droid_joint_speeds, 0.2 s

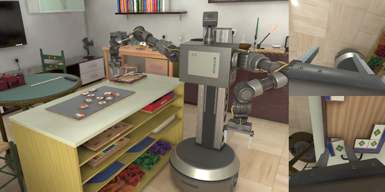R joints 38 118 -80 69 -60 33 35, 64 -835 806, 1 0 -100, -31 95 0, 49. L joints 94 48 -111 108 -72 -3 149, 480 344 686, 0 0 -100, 0 -100 0, 110. Torso joints 551. Base. Camera 1676 592 1375, -77 -54 -34, -56 83 -3

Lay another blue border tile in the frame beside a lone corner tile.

[0.29, -0.01, -0.45, -0.31, 0.00, 0.12, 0.31, 0.65, 0.00, 0.00, 0.00, 0.00, 0.00, 0.00, 0.00, 0.00, 0.000, 0.000, 0.000, 0.00]
